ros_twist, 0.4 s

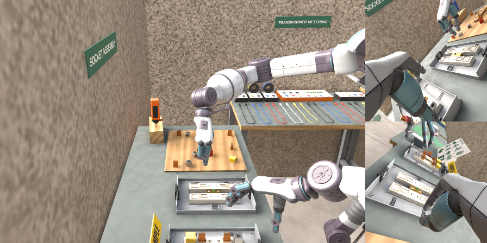R 706 13 950, 1 0 -100, 8 100 0, 4, tips 21 40 153, 24 76 155, 9 55 93. L 557 345 971, 32 -4 -95, -84 45 -30, 119, tips 21 14 152, 30 -130 154, 6 -130 154. Base. Camera 698 1068 1592, 9 -91 -41, -100 -9 -1

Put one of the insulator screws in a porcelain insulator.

right_twist: {linear: {x: 0.035, y: -0.215, z: 0.000}, angular: {x: 0.01, y: 0.01, z: 0.00}}
right_gripper: {position: 0.004}
right_thumb: {thumb_x: 0.000, thumb_y: 0.000, thumb_z: 0.000}
right_index: {index_x: 0.000, index_y: 0.000, index_z: 0.000}
right_middle: {middle_x: 0.000, middle_y: 0.000, middle_z: 0.000}
left_twist: {linear: {x: 0.000, y: 0.000, z: 0.000}, angular: {x: 0.00, y: 0.00, z: 0.00}}
left_gripper: {position: 0.119}
left_thumb: {thumb_x: 0.000, thumb_y: 0.000, thumb_z: 0.000}
left_index: {index_x: 0.000, index_y: 0.000, index_z: 0.000}
left_middle: {middle_x: 0.000, middle_y: 0.000, middle_z: 0.000}
cmd_vel: {linear: {x: 0.000, y: 0.000}, angular: {z: 0.000}}
